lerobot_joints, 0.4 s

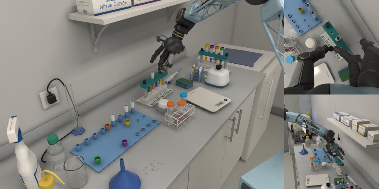R joints 3 33 -4 85 34 60 -4, 837 48 1093, 16 43 -89, 95 -32 1, 13, tips 0 -20 176, 30 95 176, 0 15 177, -30 97 176. Torso joints 480. Base. Camera -106 710 1592, 76 -43 -50, -52 -85 -5
{"j1.pos": 2.8, "j2.pos": 33.0, "j3.pos": -4.1, "j4.pos": 84.8, "j5.pos": 33.9, "j6.pos": 59.7, "j7.pos": -4.2, "grip.pos": 8, "thumb_x.pos": 0.0, "thumb_y.pos": -20.5, "thumb_z.pos": 175.6, "index_x.pos": 30.3, "index_y.pos": 94.6, "index_z.pos": 175.7, "middle_x.pos": 0.0, "middle_y.pos": 15.4, "middle_z.pos": 177.3, "ring_x.pos": -30.3, "ring_y.pos": 96.7, "ring_z.pos": 175.8, "t1.pos": 479.8, "forward.pos": 0.0, "left.pos": 0.0, "turn_left.pos": 0.0}

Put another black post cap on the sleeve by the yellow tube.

{"j1.pos": -2.7, "j2.pos": 34.9, "j3.pos": -12.9, "j4.pos": 80.8, "j5.pos": 31.0, "j6.pos": 54.1, "j7.pos": 20.4, "grip.pos": 0, "thumb_x.pos": 0.0, "thumb_y.pos": -12.7, "thumb_z.pos": 172.7, "index_x.pos": 30.3, "index_y.pos": 94.6, "index_z.pos": 175.7, "middle_x.pos": 0.0, "middle_y.pos": 2.5, "middle_z.pos": 172.5, "ring_x.pos": -30.3, "ring_y.pos": 96.5, "ring_z.pos": 176.0, "t1.pos": 479.7, "forward.pos": 0.1, "left.pos": 0.0, "turn_left.pos": 0.0}
